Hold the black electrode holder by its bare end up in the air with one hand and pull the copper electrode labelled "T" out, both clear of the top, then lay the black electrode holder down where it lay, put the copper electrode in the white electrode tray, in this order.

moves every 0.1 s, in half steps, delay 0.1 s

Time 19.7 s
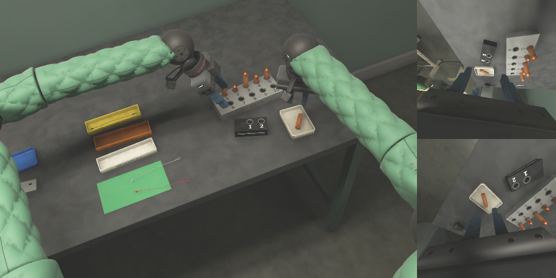C552 R544728458504599517404500528026e588673330 L493721461550586500499500600065e352669403

done
